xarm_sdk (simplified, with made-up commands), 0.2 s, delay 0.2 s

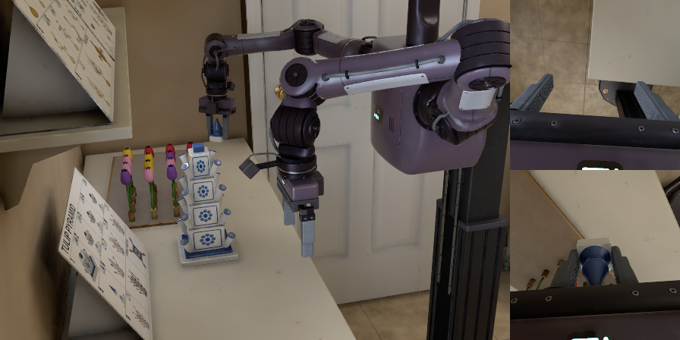R 457 -579 174, 6 7 -100, -83 56 -1, 41. L 444 333 298, 0 0 -100, 0 -100 0, 110. Base. Camera 703 1285 852, -18 -90 -40, -98 21 -5
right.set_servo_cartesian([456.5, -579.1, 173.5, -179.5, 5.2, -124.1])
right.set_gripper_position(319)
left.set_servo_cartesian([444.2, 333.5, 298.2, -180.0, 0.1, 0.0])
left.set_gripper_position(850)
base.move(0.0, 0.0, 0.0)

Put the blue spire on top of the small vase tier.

right.set_servo_cartesian([473.2, -472.0, 226.0, -180.1, 4.4, -109.9])
right.set_gripper_position(243)
left.set_servo_cartesian([444.4, 333.4, 298.1, -180.0, 0.1, 0.0])
